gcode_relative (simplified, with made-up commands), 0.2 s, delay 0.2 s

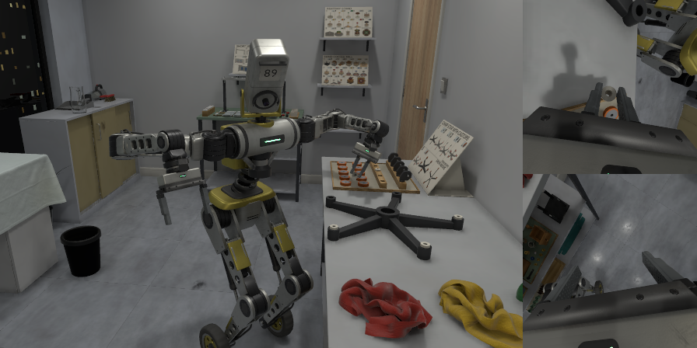R 317 -470 183, 37 0 -93, 0 -100 0, 110. L 201 395 105, -21 -34 -92, -85 -40 35, 27. Base. Camera 1245 -947 634, -75 59 -31, 62 79 0

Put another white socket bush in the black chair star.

T2 G91 G1 X0.1 Y-22.1 Z0.4 A-6.5 B-3.4 C-11.6 S0.4
